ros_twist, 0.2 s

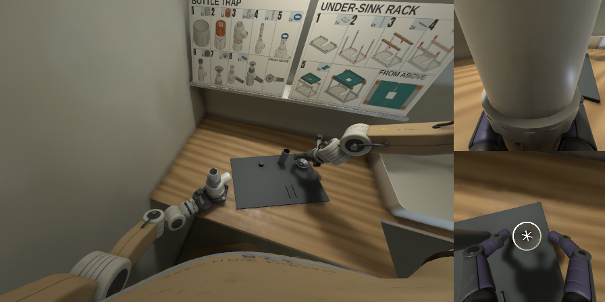R 466 -430 60, 48 -17 -86, -32 -95 1, 68, tips 0 -42 146, 0 42 147. L 399 -38 26, 50 -86 -7, -86 -50 0, 1, tips 0 14 140, 0 -4 141. Base. Camera 93 -12 639, 63 -8 -77, -12 -99 0

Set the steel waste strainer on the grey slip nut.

right_twist: {linear: {x: 0.003, y: 0.001, z: -0.005}, angular: {x: 0.00, y: 0.00, z: 0.00}}
right_gripper: {position: 0.068}
right_thumb: {thumb_x: 0.000, thumb_y: 0.000, thumb_z: 0.000}
right_index: {index_x: 0.000, index_y: 0.000, index_z: 0.000}
left_twist: {linear: {x: 0.000, y: 0.000, z: 0.000}, angular: {x: 0.00, y: 0.00, z: 0.00}}
left_gripper: {position: 0.000}
left_thumb: {thumb_x: 0.000, thumb_y: 0.000, thumb_z: 0.000}
left_index: {index_x: 0.000, index_y: 0.000, index_z: 0.000}
cmd_vel: {linear: {x: 0.000, y: 0.000}, angular: {z: 0.00}}
